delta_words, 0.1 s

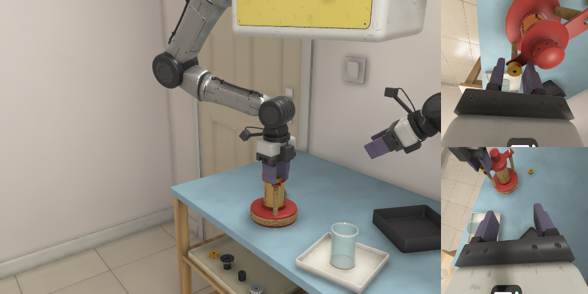R 380 360 1004, -70 58 42, 51 0 86, 66. L 135 447 1031, 0 100 0, 77 0 63, 35. Base. Camera 598, -1 33 94, 100 3 0

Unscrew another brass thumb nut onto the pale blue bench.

R right 0 tipaway 0 L right 0 cw 29 B500500500
